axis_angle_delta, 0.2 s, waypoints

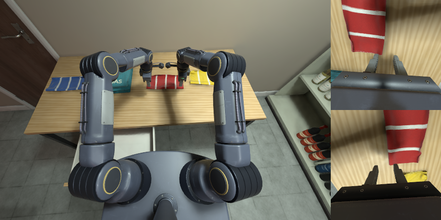R 648 -102 904, 8 0 -100, 100 0 8, 39. L 646 107 903, 8 0 -100, -100 0 -8, 39. Base. Head 0 60. Camera 41 0 1592, 49 0 -87, 0 -100 0

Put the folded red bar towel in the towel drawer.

right position: 2.5 0.0 -4.3; rotation: 0.17 0.98 -0.08 0.6; gripper: 4.2
left position: 2.4 -0.2 -4.3; rotation: -0.01 -1.00 -0.06 0.4; gripper: 4.2
base: 0.1 0.0 0.0
head: 0.1 0.0
